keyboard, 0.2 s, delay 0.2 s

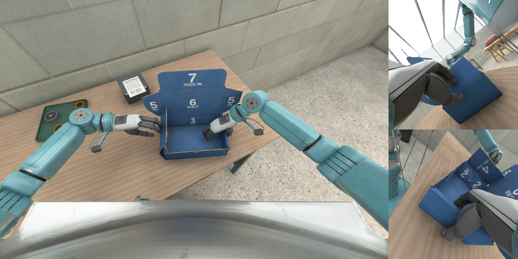R 100 576 297, 4 100 1, -100 4 -9, 61, tips 15 9 124, 21 86 125, 4 85 125. L -146 495 276, 67 74 6, -74 67 -6, 33, tips 15 -23 124, 21 -70 125, 4 -71 126. Base. Head 0 60. Camera 595, 0 87 50, 100 0 0

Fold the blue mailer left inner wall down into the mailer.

R> z3 L> d8 f4 w2 j3 middle 0 1 0
